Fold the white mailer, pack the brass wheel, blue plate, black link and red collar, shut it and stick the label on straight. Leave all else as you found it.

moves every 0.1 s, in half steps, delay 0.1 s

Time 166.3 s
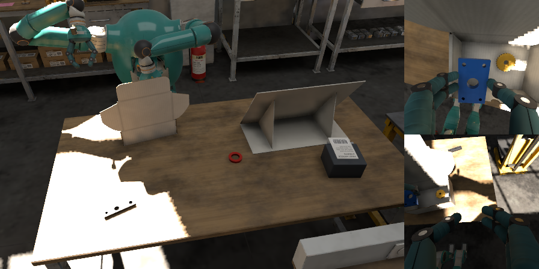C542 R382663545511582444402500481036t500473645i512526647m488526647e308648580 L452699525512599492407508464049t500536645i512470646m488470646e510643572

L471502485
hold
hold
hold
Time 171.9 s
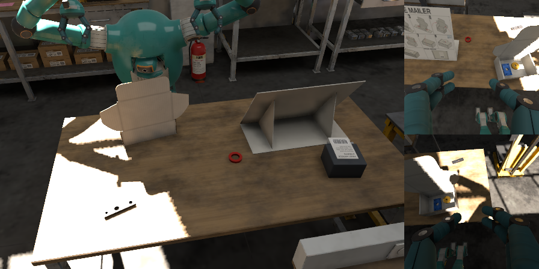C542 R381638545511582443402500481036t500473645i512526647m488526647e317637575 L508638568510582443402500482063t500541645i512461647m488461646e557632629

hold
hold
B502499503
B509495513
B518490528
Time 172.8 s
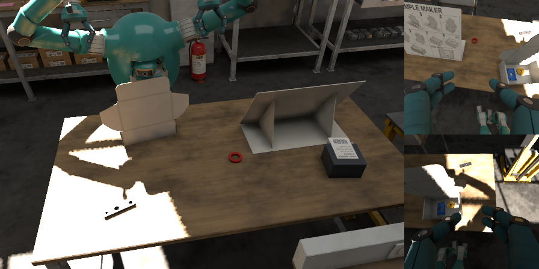C542 R391638529517582445405500470036t500473645i512526647m488526647e324637551 L514638567517582445405500470063t500541645i512461647m488461646e556632633

B547475573
B547475573
B545476570
B540479563
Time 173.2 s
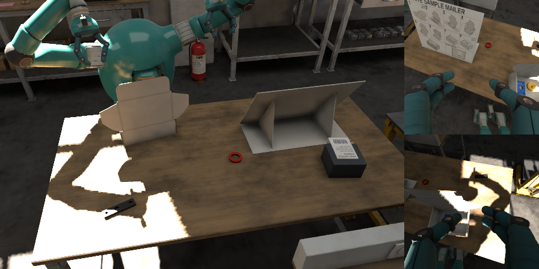C542 R413638502529582450413500450036t500473645i512526647m488526647e342637509 L525638565529582450413500450063t500541645i512461647m488461646e551632639

B534482554
B526486542
B517491528
B507496512
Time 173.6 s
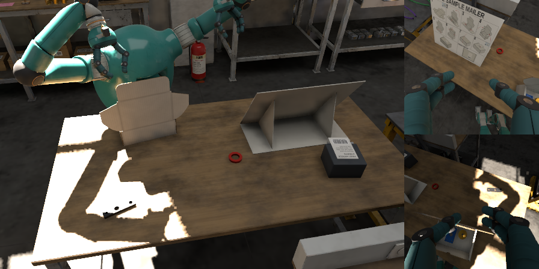C542 R434638485536582456423500436036t500473645i512526647m488526647e363637481 L534639566536582456423500437063t500541645i512461647m488461646e548632644

hold
hold
hold
hold
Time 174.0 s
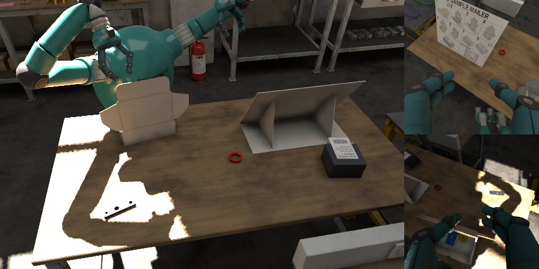C542 R437637484538582456424500435036t500473645i512526647m488526647e366637478 L535638567537582456424500435063t500541645i512461647m488461646e547632645

hold
hold
hold
R500518480506514499500t500493500i500507500m500507499e486502504
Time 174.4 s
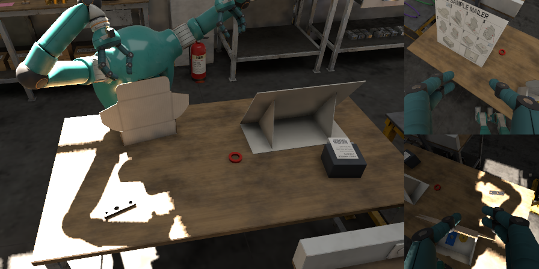C542 R437638484538582456424500435036t500473645i512526647m488526647e366637478 L535638567537582456424500435063t500541645i512461647m488461646e547632644

R501538460511528499500e473502508
R502556437517542499500m500506500e474508506
R502568424521550497500
R501576418522556496500
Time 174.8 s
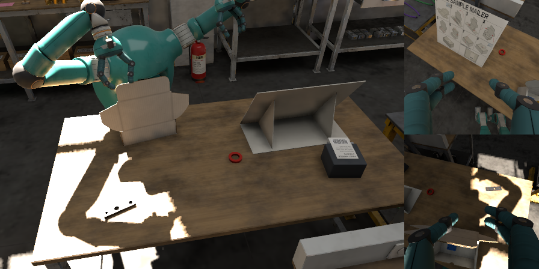C542 R437645476530585457413505450048t500467645i512532647m488532646e362638479 L535638567537582456424500435063t500541645i512461647m488461646e547632645

R501578418521556497500
R501578418522556499500
R501576418523558498500
R501576416523558498500
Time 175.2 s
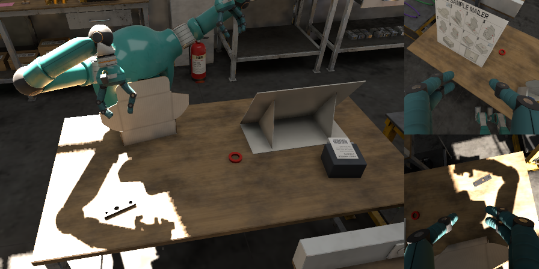C542 R437662458515592462401512491050t500466645i512533647m488533647e362643476 L535638567537582456424500435063t500541645i512461647m488461646e547632645

R501576416521556497500
R502576415521556497500
R501576416521556497500e534518484
R501576416522556499500
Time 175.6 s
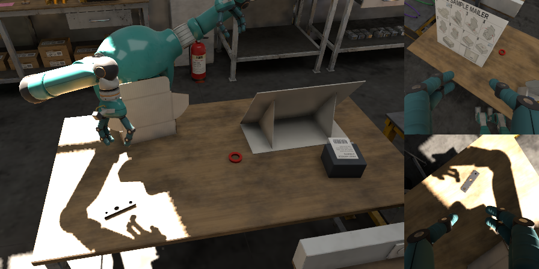C542 R437678440503597476407512535050t500466645i512533647m488533647e367648473 L535638567537582456424500435063t500541645i512461647m488461646e547632645

R501576416521556497500
R500576419521556497500
R499572421521552497500
R502556437516542497500
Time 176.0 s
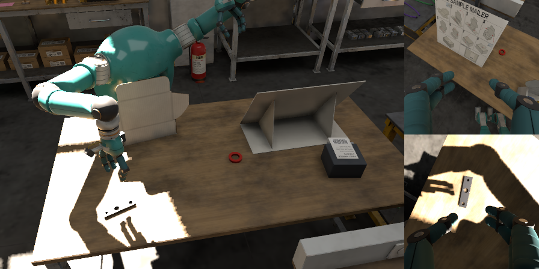C542 R437695422498600493431504572050t500466645i512533647m488533647e378654469 L535638567537582456424500435063t500541645i512461647m488461646e547632644

R501538455510530498500
R501518478504516500500
R501506493
hold
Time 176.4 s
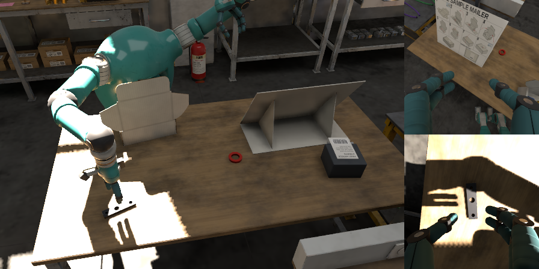C542 R437704412499600503450497586050t500466645i512533647m488533647e389659467 L535638567537582456424500435063t500541645i512461647m488461646e547632644

hold
R498518501
R496542502
R492560502
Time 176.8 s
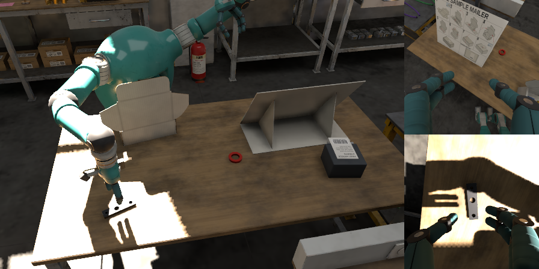C542 R437705412498600503450497586050t500466645i512533647m488533647e389659466 L535638567537582456424500435063t500541645i512461647m488461646e547632644

R492564502
R494558501
R498548501
R498538501
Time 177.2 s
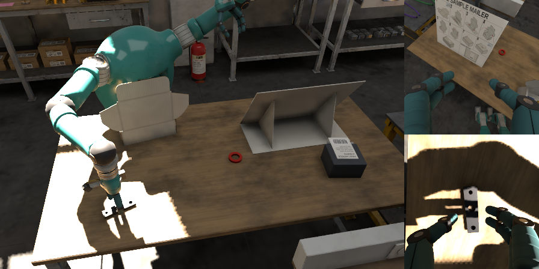C542 R435718413498600503450497586050t500466645i512533647m488533647e385664466 L535638567537582456424500435063t500541645i512461647m488461646e547632644

R500528500
R500514500
hold
Rt500499501
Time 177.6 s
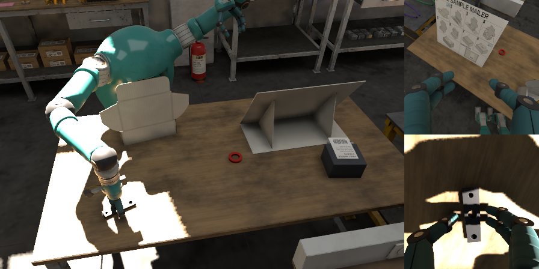C542 R435724413499600502450498586049t500467645i512533647m488533647e384666466 L535638567537582456424500435063t500541645i512461647m488461646e547632644

hold
Rt500503501i500496500m500495500
R500506500t500504501i500495500
R500504500i500495500m500495500
